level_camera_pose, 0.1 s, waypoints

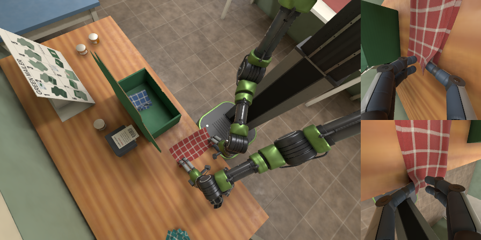R 289 903 181, -32 85 42, -51 -53 68, 17, tips 0 -18 145, 12 16 146, -12 16 146. L 123 897 68, -47 62 63, 37 79 -50, 17, tips 0 17 146, 12 -16 147, -12 -16 147. Base. Camera 934, 11 94 32, 99 -12 0
R572726295468585542449447568017t500500500i500500500m500500500 L531724267453562563537579450017t500500500i500500500m500500500 B500500500

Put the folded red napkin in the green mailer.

R576723291468585542449447568017 L534723263452561563536579451017
